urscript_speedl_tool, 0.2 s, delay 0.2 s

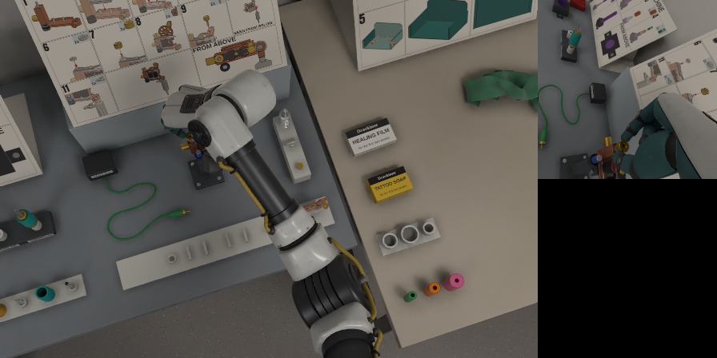R -138 1105 419, 0 100 0, -96 0 30, 6, tips 15 32 125, 15 62 125, 7 45 69, -10 41 63, -22 41 56. Base. Camera 1327, 0 96 29, 100 0 0

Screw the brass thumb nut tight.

speedl(in_tool([0.000, 0.000, 0.000, 0.00, 0.00, 0.00]), a=5)
rq_move(248)
set_thumb([-0.040, 0.023, 0.000])
set_index([0.040, -0.023, 0.000])
set_middle([0.000, 0.000, 0.000])
set_ring([0.000, 0.000, 0.000])
set_little([0.000, 0.000, 0.000])
set_base([0.000, 0.000, 0.00])
